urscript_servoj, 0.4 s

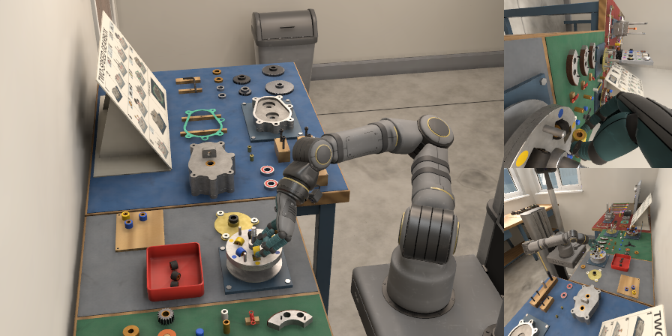R joints 115 80 115 137 -42 47 -87, 391 -30 82, 71 0 -71, 1 100 0, 6, tips 13 25 105, 13 52 106, 6 37 56. Torso joints 442. Base. Camera 547 993 979, -12 -82 -56, -99 15 -1
servoj([2.0128, 1.3972, 2.0023, 2.3975, -0.7267, 0.8209, -1.5164])
rq_move(235)
set_thumb([0.013, 0.025, 0.105])
set_index([0.013, 0.052, 0.106])
set_middle([0.006, 0.037, 0.056])
set_torso([0.442])
set_base([0.000, 0.000, 0.0000])

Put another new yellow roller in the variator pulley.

servoj([2.0031, 1.3891, 1.9698, 2.4042, -0.7480, 0.7985, -1.5194])
rq_move(255)
set_thumb([0.014, 0.031, 0.104])
set_index([0.014, 0.045, 0.104])
set_middle([0.006, 0.038, 0.055])
set_base([0.000, 0.000, -0.0002])
